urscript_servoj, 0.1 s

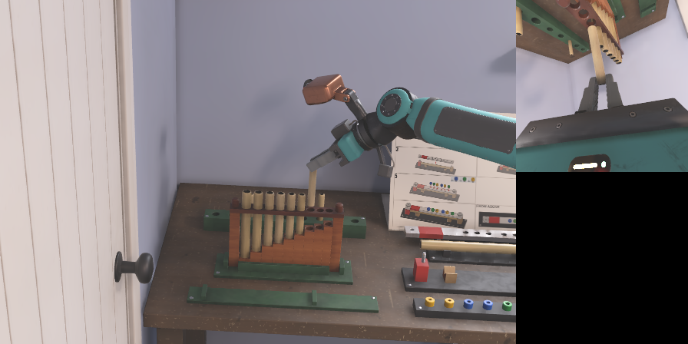R joints 36 -5 102 35 42 -47, 670 -338 269, 76 -8 -64, 11 99 0, 14. Camera 375 1212 1008, 23 -87 -44, -96 -28 3
servoj([0.6297, -0.0915, 1.7832, 0.6040, 0.7416, -0.8238])
rq_move(222)

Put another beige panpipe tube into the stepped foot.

servoj([0.6304, -0.0913, 1.7874, 0.6080, 0.7388, -0.8290])
rq_move(255)
